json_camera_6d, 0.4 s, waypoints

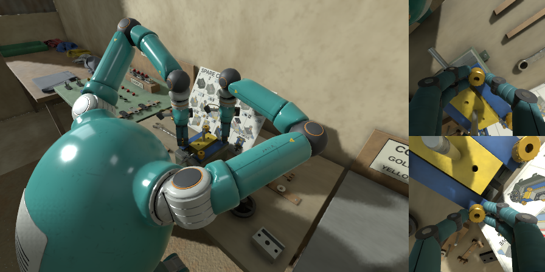R 80 2 813, -1 79 61, 13 -60 79, 20, tips 0 -20 146, 12 18 146, -12 17 146. L -84 14 792, -2 79 61, -14 -60 78, 19, tips 0 19 146, 12 -17 147, -12 -18 147. Base. Camera 1453, 2 -79 -61
{"right": {"position": [0.080, 0.002, 0.813], "rotation": [-0.992, -0.085, 0.094, 0.127, -0.603, 0.788], "gripper": 0.020, "thumb": [0.000, -0.020, 0.146], "index": [0.012, 0.018, 0.146], "middle": [-0.012, 0.017, 0.146]}, "left": {"position": [-0.084, 0.014, 0.792], "rotation": [-0.990, 0.074, -0.123, -0.143, -0.604, 0.784], "gripper": 0.019, "thumb": [0.000, 0.019, 0.146], "index": [0.012, -0.017, 0.147], "middle": [-0.012, -0.018, 0.147]}, "base": [0.000, 0.000, 0.000]}

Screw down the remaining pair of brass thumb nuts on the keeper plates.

{"right": {"position": [0.080, 0.003, 0.814], "rotation": [-0.958, -0.183, 0.219, 0.285, -0.575, 0.767], "gripper": 0.017, "thumb": [0.000, -0.021, 0.146], "index": [0.012, 0.011, 0.146], "middle": [-0.012, 0.016, 0.146]}, "left": {"position": [-0.084, 0.015, 0.792], "rotation": [-1.000, -0.023, 0.006, 0.019, -0.606, 0.795], "gripper": 0.011, "thumb": [0.000, 0.012, 0.143], "index": [0.012, -0.009, 0.144], "middle": [-0.012, -0.009, 0.145]}, "base": [0.000, 0.000, 0.000]}
